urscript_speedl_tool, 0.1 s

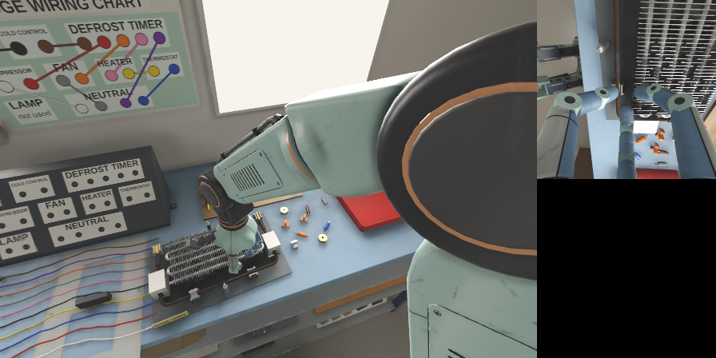R -69 535 290, 0 100 0, 11 0 99, 24, tips 0 -20 146, 17 10 147, -17 10 147. Base. Camera 633, 0 69 72, 100 0 0

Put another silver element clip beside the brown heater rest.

speedl(in_tool([0.177, -0.134, 0.000, 0.03, 0.00, 0.03]), a=5)
rq_move(212)
set_thumb([0.000, 0.000, 0.000])
set_index([0.000, 0.000, 0.000])
set_middle([0.000, 0.000, 0.000])
set_base([0.000, 0.000, 0.00])
